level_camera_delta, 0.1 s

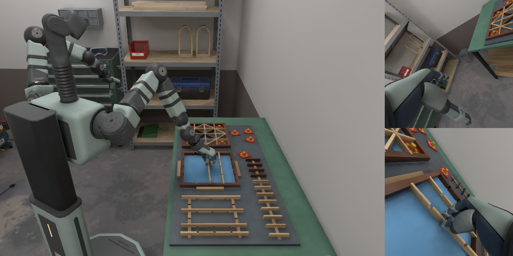R 84 794 1085, 3 100 -2, 100 -3 3, 1, tips 12 32 105, 20 46 106, 5 46 105, -8 36 47. L -416 581 1435, 0 100 0, -49 0 -87, 81, tips 13 10 103, 18 -89 104, 3 -89 105, -11 -90 102. Base. Camera 834, 0 48 88, 100 -1 0

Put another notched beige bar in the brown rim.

R500503500500500500499t502520491i498489495m500492495r500500500 L500500500 B500500500
